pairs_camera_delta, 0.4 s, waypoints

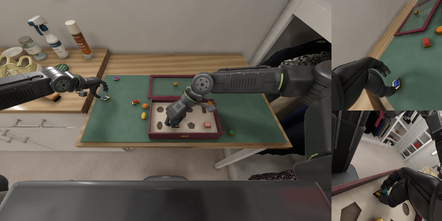R 38 54 517, -3 55 83, -87 39 -29, 16, tips 12 22 104, 20 47 106, 5 53 105, -9 36 47, -18 35 43. L -318 -86 621, 2 51 86, -43 78 -46, 34, tips 13 -16 105, 20 -63 106, 5 -63 105, -8 -34 56, -18 -33 50. Base. Head 0 57. Camera 539, 0 -54 -84

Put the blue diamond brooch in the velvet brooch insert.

R: position x=+2 y=+0 z=+1 grip=-15 thumb thumb_x=+2 thumb_y=+7 thumb_z=-2 index index_x=-1 index_y=-5 index_z=-2 middle middle_x=+0 middle_y=-4 middle_z=-2 ring ring_x=+0 ring_y=+0 ring_z=+0 little little_x=+1 little_y=-1 little_z=+0 | L: position x=+2 y=+0 z=+0 grip=-1 thumb thumb_x=+0 thumb_y=+0 thumb_z=+0 middle middle_x=+0 middle_y=+0 middle_z=+0 ring ring_x=+0 ring_y=+0 ring_z=+0 little little_x=+0 little_y=+0 little_z=+0 | base forward=+0 left=+0 turn_left=+0.0
